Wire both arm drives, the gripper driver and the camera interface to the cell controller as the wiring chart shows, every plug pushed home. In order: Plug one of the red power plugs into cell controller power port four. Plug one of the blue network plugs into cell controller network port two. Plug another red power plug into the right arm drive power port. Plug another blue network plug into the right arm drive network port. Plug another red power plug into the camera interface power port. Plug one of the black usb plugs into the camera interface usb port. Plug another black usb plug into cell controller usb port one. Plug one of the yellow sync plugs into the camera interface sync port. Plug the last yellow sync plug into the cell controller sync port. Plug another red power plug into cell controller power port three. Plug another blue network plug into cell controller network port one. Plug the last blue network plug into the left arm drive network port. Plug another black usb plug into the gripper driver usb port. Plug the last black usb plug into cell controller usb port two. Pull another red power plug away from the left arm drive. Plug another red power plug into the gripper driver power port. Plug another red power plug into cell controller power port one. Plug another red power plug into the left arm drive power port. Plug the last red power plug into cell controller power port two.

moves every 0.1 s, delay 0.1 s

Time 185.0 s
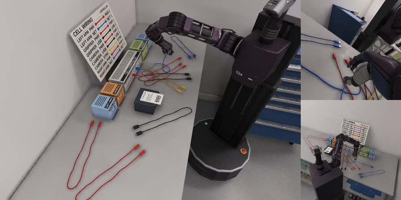C547 R529688535507598518595499468025t512520605i520558606m505559606r492533555l482533550e530609484

R532502519500530500500e513490550
R531503519500529500500e515493549
R529504518500528500500e518494548
R522508513500525500500e515500539
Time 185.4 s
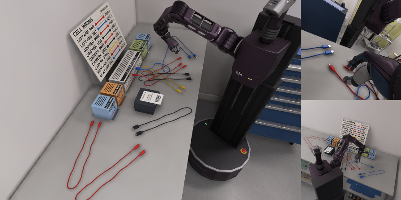C547 R541689542513598514574499433025t512520605i520558606m505559606r492533555l482533550e535605503

R513513507501520501500e509506528
R506512502501513501500
R502506500
R500501499
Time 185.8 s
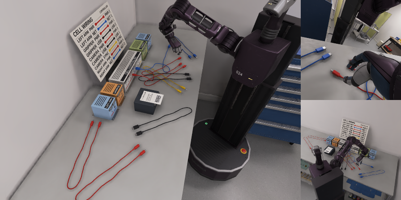C547 R544694545515598511559500419025t512520605i520558606m505559606r492533555l482533550e538607511

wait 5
R500500499
hold
hold
hold
R505505501
R509511503500499500500
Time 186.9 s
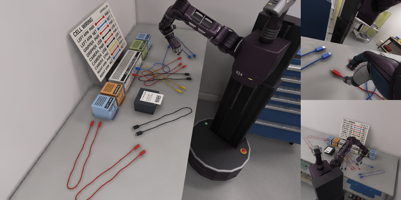C547 R544694545515598511559500420025t512520605i520558606m505559606r492533555l482533550e538607511

R513516505
R512518505500499500500
R510518504501499500500
R506517502
